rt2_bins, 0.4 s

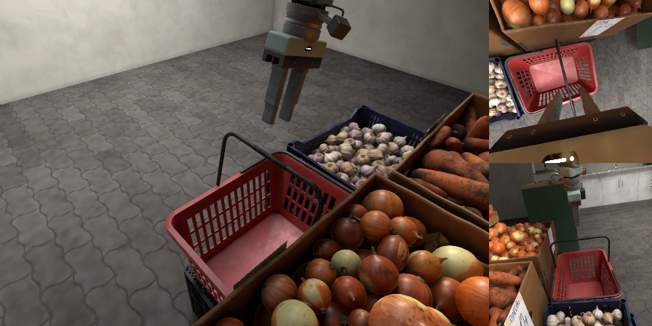R 535 -296 755, -20 -17 -97, -74 -62 26, 40. Base. Camera 451 -790 1047, 4 77 -64, 100 -4 1

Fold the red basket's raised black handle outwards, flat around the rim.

0 127 128 98 128 128 128 163 128 128 128
